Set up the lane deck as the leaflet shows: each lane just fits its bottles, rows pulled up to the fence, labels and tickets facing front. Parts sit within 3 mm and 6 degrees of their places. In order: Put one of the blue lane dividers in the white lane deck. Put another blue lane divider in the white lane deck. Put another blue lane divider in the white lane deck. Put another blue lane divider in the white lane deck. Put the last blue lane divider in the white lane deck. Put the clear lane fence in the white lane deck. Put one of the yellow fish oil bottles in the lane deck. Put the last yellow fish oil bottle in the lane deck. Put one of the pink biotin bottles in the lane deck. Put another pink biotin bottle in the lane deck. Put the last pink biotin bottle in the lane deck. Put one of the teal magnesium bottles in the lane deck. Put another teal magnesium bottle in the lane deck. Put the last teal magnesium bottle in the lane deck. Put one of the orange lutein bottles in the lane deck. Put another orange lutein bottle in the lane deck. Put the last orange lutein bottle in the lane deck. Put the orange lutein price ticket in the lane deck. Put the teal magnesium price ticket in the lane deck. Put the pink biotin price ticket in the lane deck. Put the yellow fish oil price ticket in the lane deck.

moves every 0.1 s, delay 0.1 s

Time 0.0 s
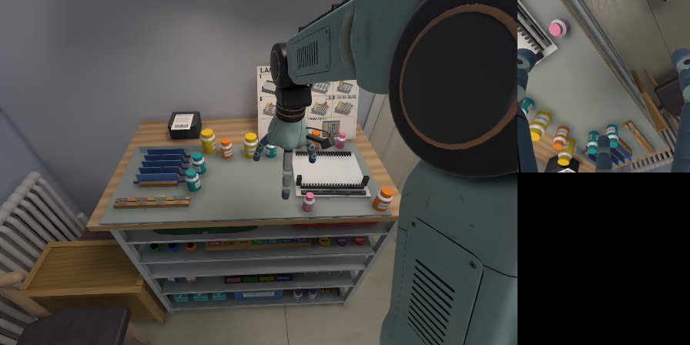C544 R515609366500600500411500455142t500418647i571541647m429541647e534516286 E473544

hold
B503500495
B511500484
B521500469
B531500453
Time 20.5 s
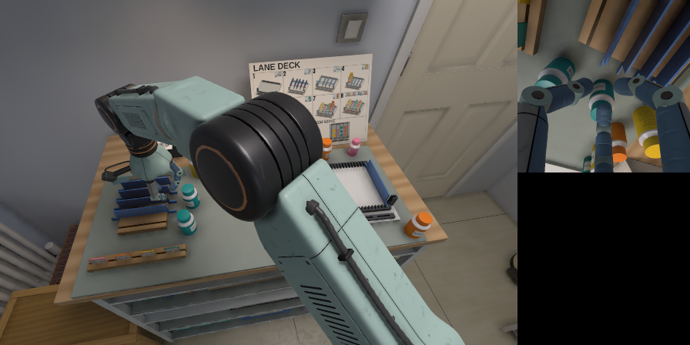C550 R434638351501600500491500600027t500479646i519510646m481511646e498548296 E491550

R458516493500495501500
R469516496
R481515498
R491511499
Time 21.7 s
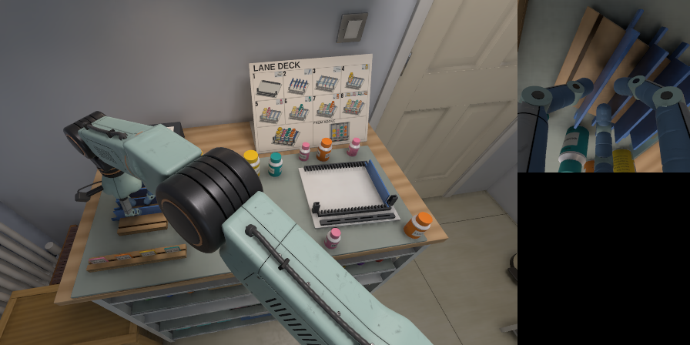C550 R416652349500600500485500599027t500479646i519510646m481511646e484568297 E491550

R499509500
hold
hold
Rt500505500i496498500m504498500
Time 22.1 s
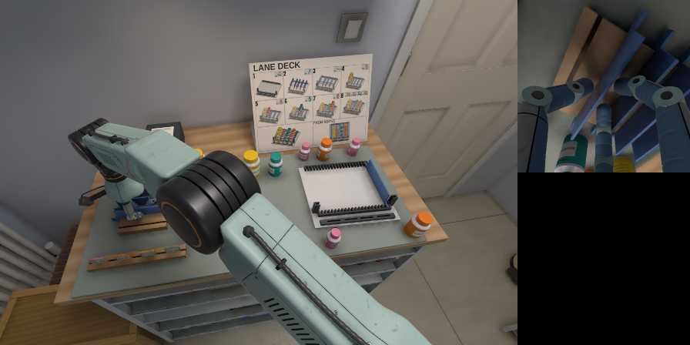C550 R416655349500600500485500599027t500479646i519510646m481511646e483570297 E491550

hold
Rt500505500m504497500
Rt500505500i496498500m504497500
Rt500505500i496498500m504497500
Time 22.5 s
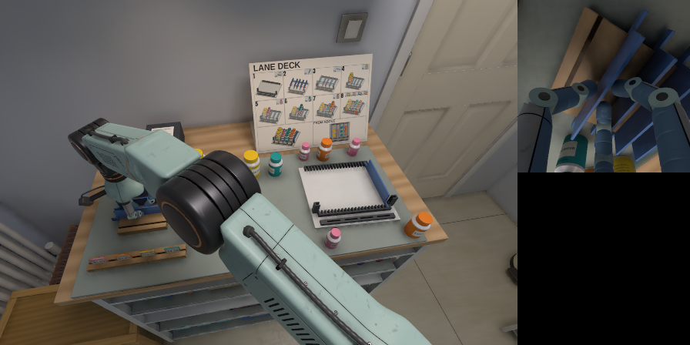C550 R416655349500600500485500599018t500484646i515509646m485509647e483570297 E491550

Rt500505500i496498500m504498500
Rt500505500i496498500m505498500
Rt500500499i496498500m505498500
Rt500499500i496497500m505497500
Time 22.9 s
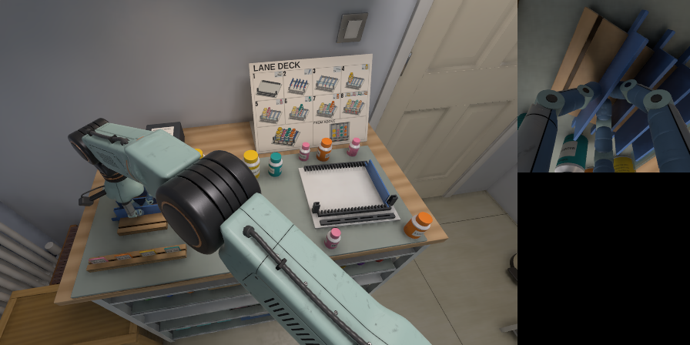C550 R416655349500600500485500599008t500489647i511507647m490507647e483570297 E491550

Ri500499500m505496500
Ri499499500m504497499
Rt500505498i495497497m505496496
Rt500510495i489494493m510494492
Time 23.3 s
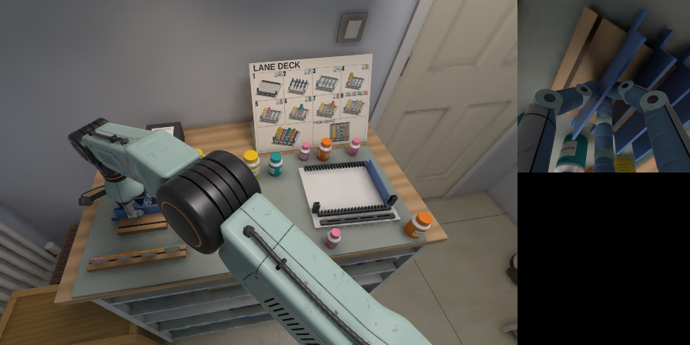C550 R416655349500600500485500599005t500487647i509505647m494504648e483570297 E491550

Rt500512494i486492491m513492490
Ri488493492
Rm512492492
hold
hold
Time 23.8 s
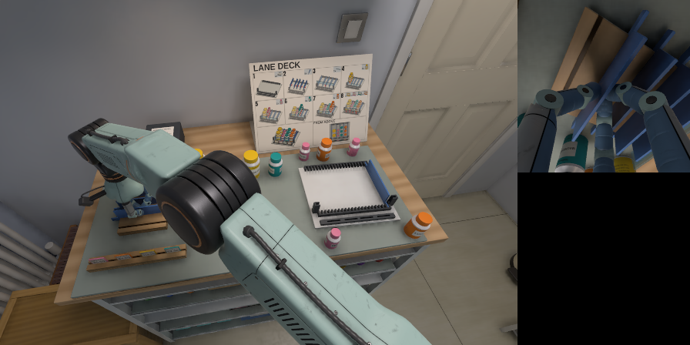C550 R416655349500600500485500599001t500489646i507504645m495504646e483570297 E491550

R500494500
R501486500
R501476500
R501468500
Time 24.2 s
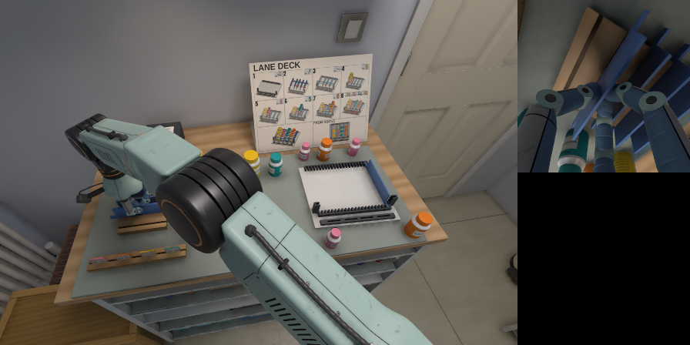C550 R416651349500600500485500599001t500489646i506504645m495504646e484568297 E491550

R505465501
R512465502
R525472504500502500500
R538479505500505500500
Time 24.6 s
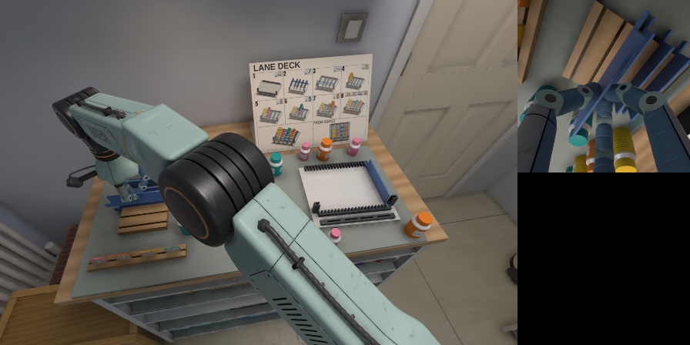C550 R420636349499600500485500599001t500489646i506504645m495504646e487561296 E491550

R547485507499508499500
R550490508499510499500
R551495508499513500500
R553497508499516500500
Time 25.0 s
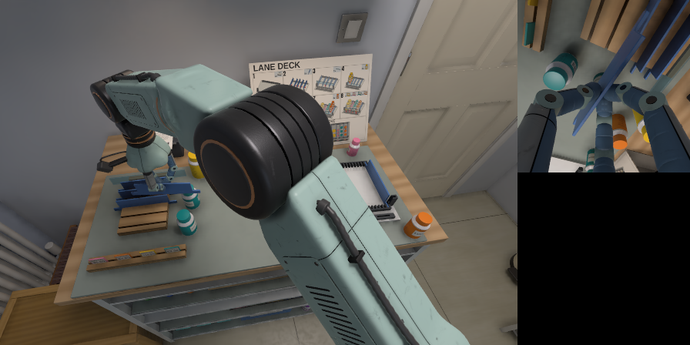C550 R440631352500600500498500600001t500489646i506504645m495504646e500545295 E491550

R553498508500517499500
R553499508500517499500
R552500508499517499500
R552500508499518499500
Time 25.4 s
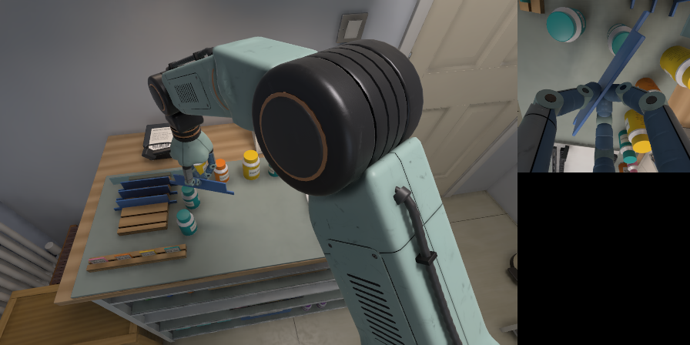C550 R464630356499600499524501597001t500489646i506504645m495504646e513534294 E491550

R552500508499518500500
R553500508500518500500
R553500508500518499500
R553500508499518499500
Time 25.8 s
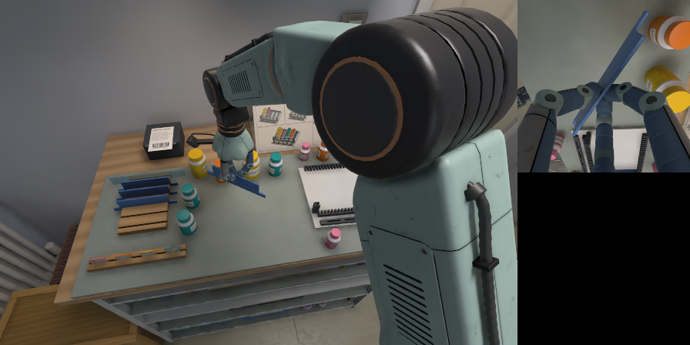C550 R487630359499600499549502587001t500489646i506504645m495504646e525528292 E491550

R551500508499517500500
R552500508500518500500
R552500508500518500500
R552500508500518499500
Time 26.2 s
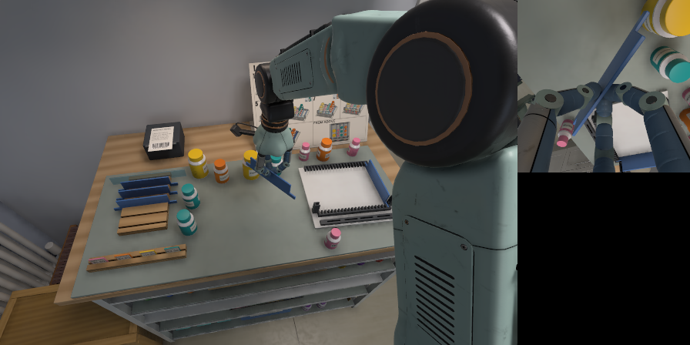C550 R509630362498600498571503571001t500489646i506504645m495504646e534525291 E491550

R553500508499518499500
R553501508499518500500
R552503508500517500500
R551504508500517499500
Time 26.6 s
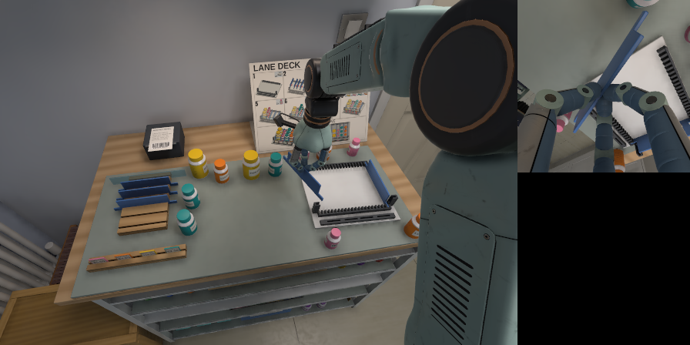C550 R533630366496600498587504549001t500489646i506504645m495504646e543524292 E491550

R551506508500517499500
R551508508500517500500
R552511508500515500500
R551513508500513499500
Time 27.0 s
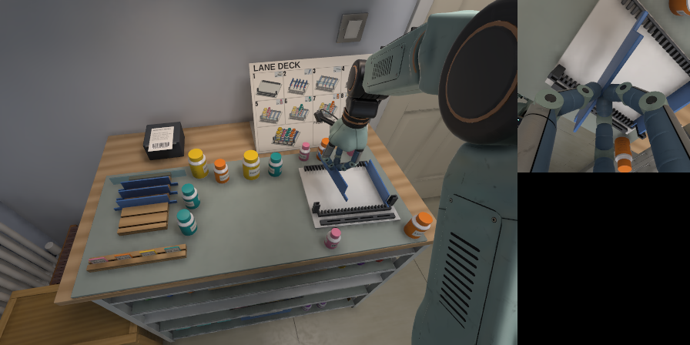C550 R556634369496600499597505525001t500489646i506504645m495504646e551526294 E491550

R547517508500510499500
R543520507500507500500
R533522506
R522522504501502499500
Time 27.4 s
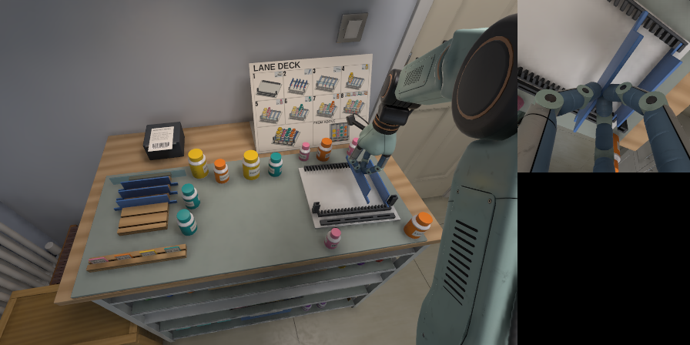C550 R575641372495600499599505511001t500489646i506504645m495504646e559531301 E491550

R511518502501501499500
R503512500
R500506500
hold
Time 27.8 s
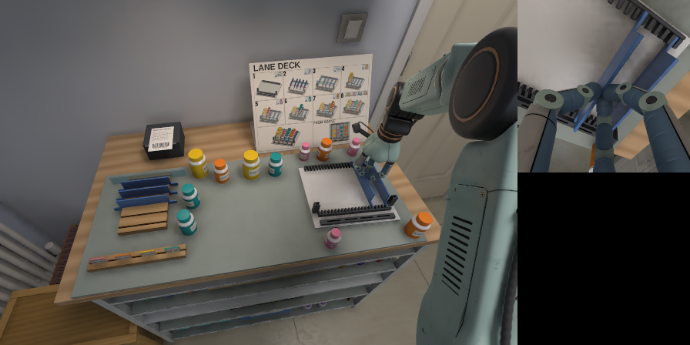C550 R580648373496600499599504510001t500489646i506504645m495504646e562535305 E491550

R500500499
hold
R500500500499500500500
R500498501495500499500
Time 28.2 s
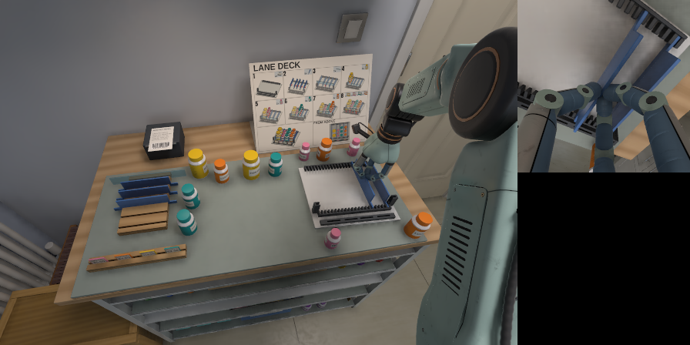C550 R580648373496600499599504511001t500489646i506504645m495504646e562535305 E491550

R501497501492501499500
R500500501494501500500
R500504502
R500505502
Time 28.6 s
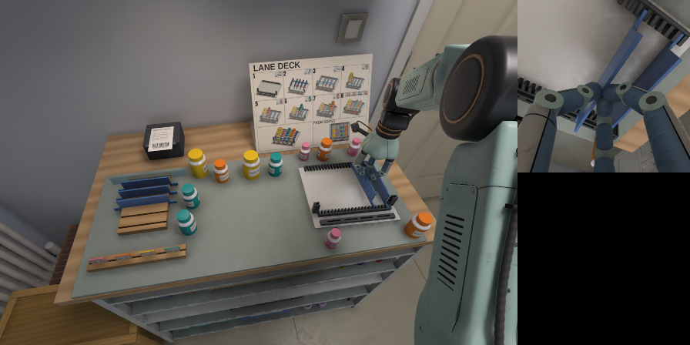C550 R580648373496600491599505509001t500489646i506504645m495504646e563538307 E491550

R500504502
R500504501502500500500
R500505499503500500500
R500505498503500500500
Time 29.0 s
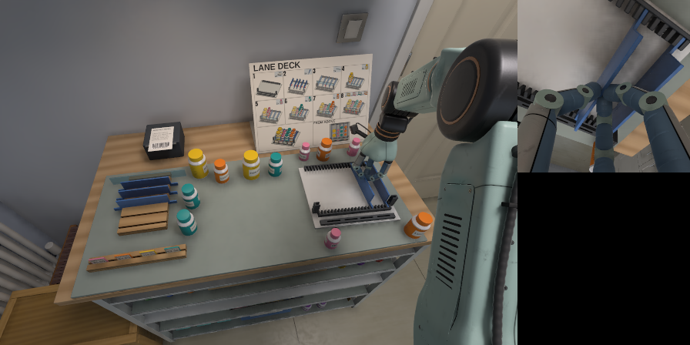C550 R580650374496600493599504509001t500489646i506504645m495504646e563539308 E491550

R500505498503500500500
R500504499
hold
hold
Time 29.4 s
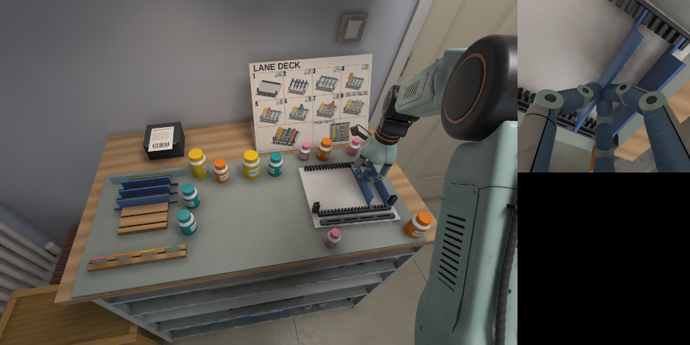C550 R580651373496600496599504510000t500489646i506504645m495504645e563537307 E491550

R500498499
R500492499
R501488500
R501487500500500501500
R501492500
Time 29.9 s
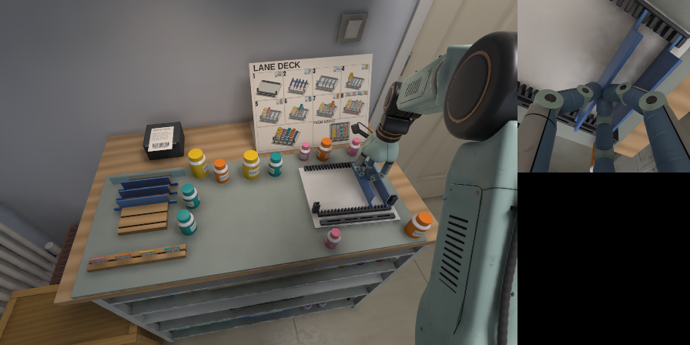C550 R580648373496600496599504510001t500489646i506504645m495504645e562536306 E491550

R501497500
hold
hold
R499503500498500499500
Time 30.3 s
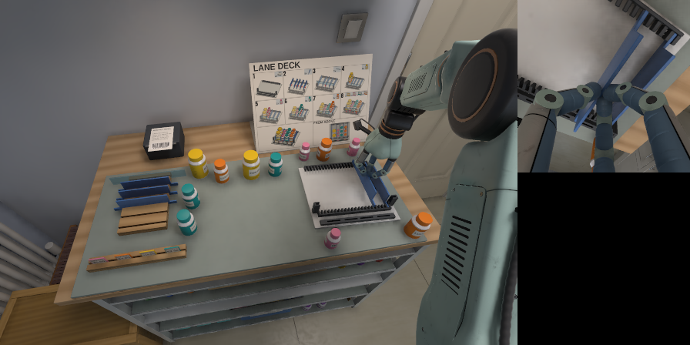C550 R580646373495600496599505510001t500489646i506504645m495504645e563535305 E491550

R498505501496500499500
R498505502497500499500
R499505501
R500505501
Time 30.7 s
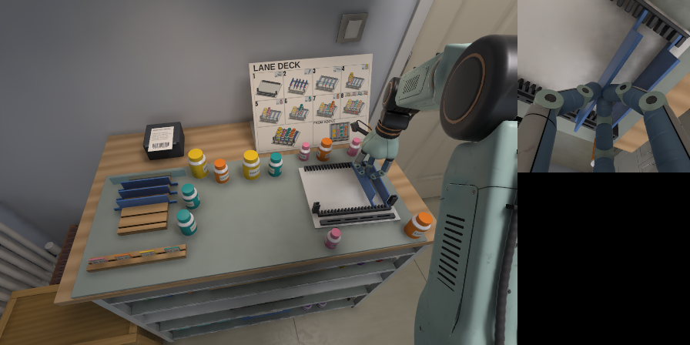C550 R580648373497600492599504509001t500489646i506504645m495504645e562537307 E491550

R500504502501499500500
R500504501502499500500
R500505498503500501500
R500505498503501501500
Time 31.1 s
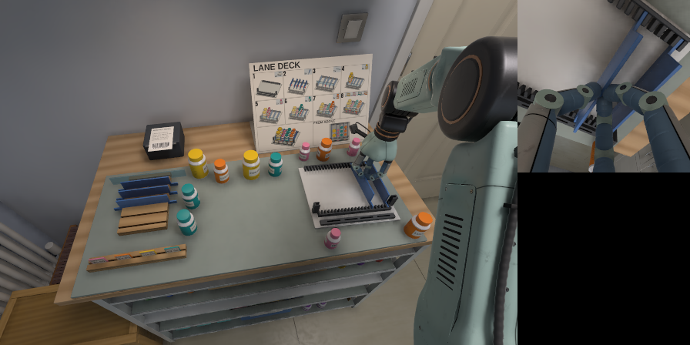C550 R580650374497600494599504510001t500489646i506504645m495504645e562538308 E491550

R500505498503500500500
hold
R500502500500500500500
hold
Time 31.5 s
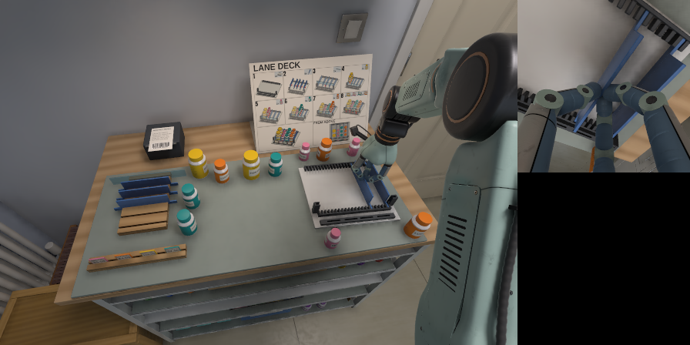C550 R580651373496600498599504510000t500489646i506504645m495504645e563537307 E491550

hold
Rt500508496i492495496m508495495
R501502500t500505498i495497498m505496497
Rt500502499i498499499m502499499
Rt500499500i501500500m499500500
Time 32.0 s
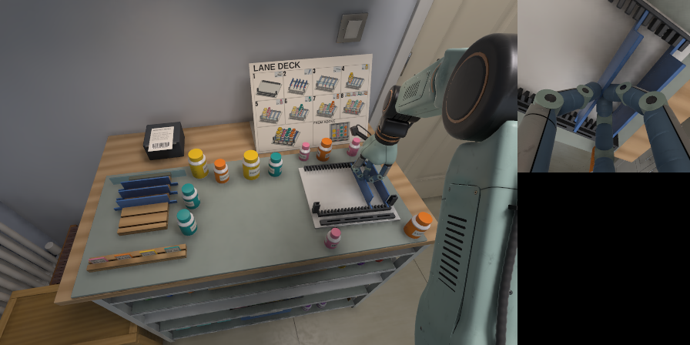C550 R580651373496600497599504510001t500488646i507504645m495504646e563537307 E491550

Rt500497500i502501500m497501500
Rt500495500i504502500m496502500
R500501500t500492500i507504500m491505500
Rt500494500i507504501
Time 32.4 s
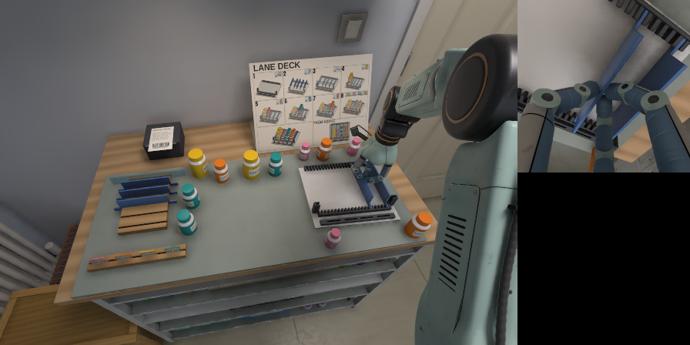C550 R580651373496600497599504510007t500485647i509505645m493505646e563537307 E491550

Rt500498500m493503501
Rt500501500
hold
Ri501501500
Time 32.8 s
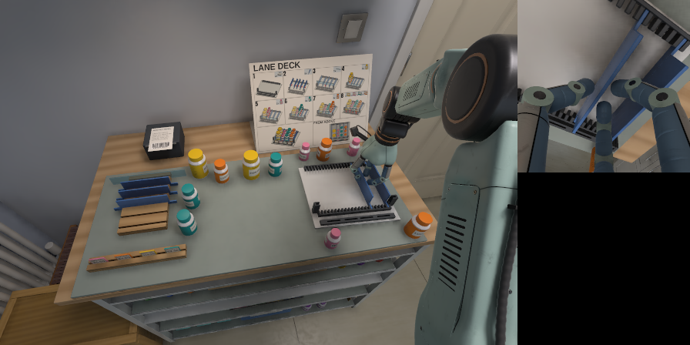C550 R580651373496600497599504510021t500480647i515509646m484509646e563537307 E491550

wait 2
R500493500
R500485500
R500480500
R500480499
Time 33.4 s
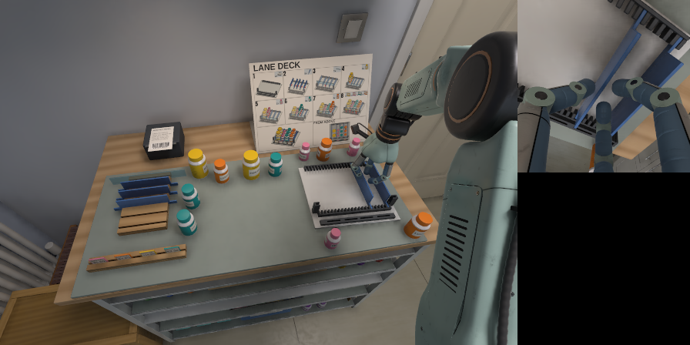C550 R580648373496600497599504510022t500481647i516510646m484509647e562536306 E491550

R500487500
hold
hold
hold
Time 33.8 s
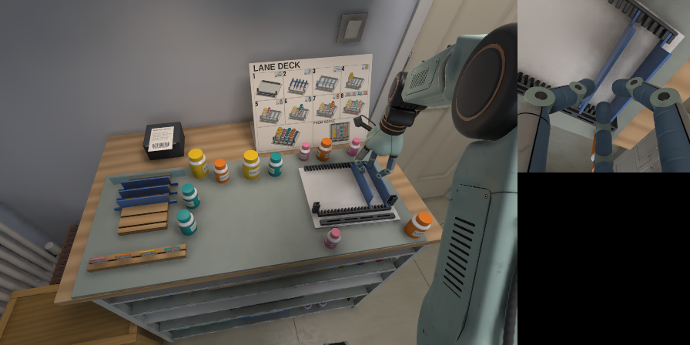C550 R580643373496600497599504510022t500481647i516510646m484509647e562534303 E491550

hold
B500502500
B500506500
B500512500
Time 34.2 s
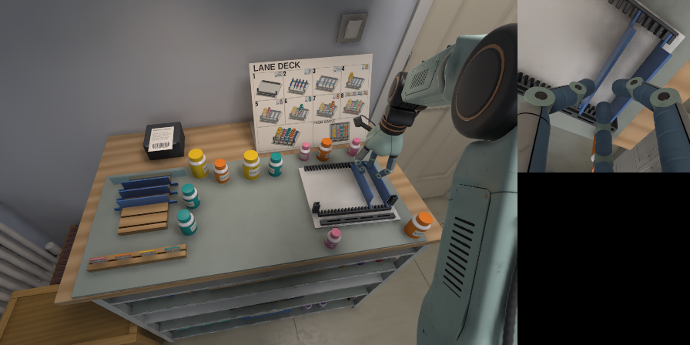C550 R580643373496600497599504510022t500481647i516510646m484509647e562534303 E491550

B500516500
B500520500
B500524500
B500528500
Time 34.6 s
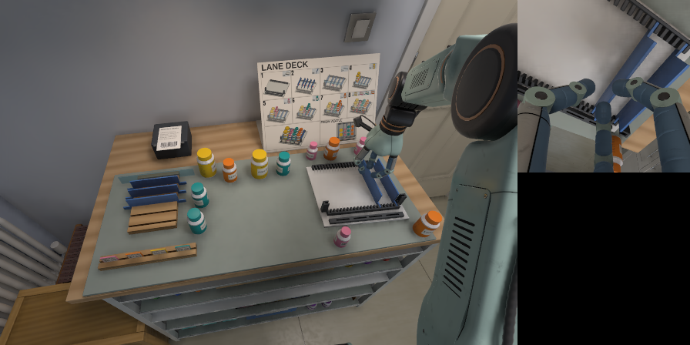C550 R580643373496600497599504510022t500481647i516510646m484509647e563534304 E491550

B500531500
B500533500
B500535500
B500536500
